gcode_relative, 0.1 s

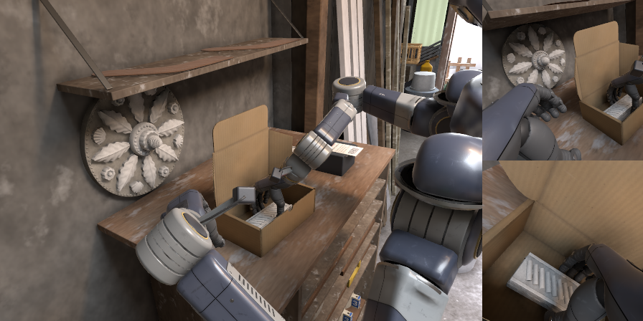R 470 5 31, 1 9 -100, 99 -16 0, 59, tips 14 9 124, 21 84 126, 4 83 125, -12 84 121, -27 85 110. L 435 273 179, 6 -57 -82, -81 45 -38, 56, tips 15 -11 125, 21 -82 125, 4 -82 125, -13 -83 122, -27 -85 109. Base. Camera 84 678 559, 51 -75 -42, -84 -54 -6

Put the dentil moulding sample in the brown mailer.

T1 G91 G1 X-0.8 Y0.6 Z19.0 A0.0 B0.0 C0.0 S59.5
